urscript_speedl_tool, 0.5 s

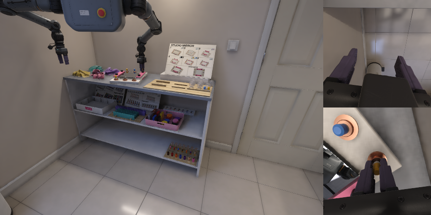R -202 359 1658, 1 100 0, 60 0 80, 15. L -850 248 1394, 0 100 0, 86 0 -52, 76. Base. Camera 1239, 0 44 90, 100 -1 0

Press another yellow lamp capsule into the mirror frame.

speedl(in_tool([-0.001, 0.000, 0.003, 0.01, 0.00, 0.37]), a=5) # right
rq_move(255) # right
speedl(in_tool([0.000, 0.000, 0.000, 0.00, 0.00, 0.00]), a=5) # left
rq_move(48) # left
set_base([0.000, 0.000, 0.000])
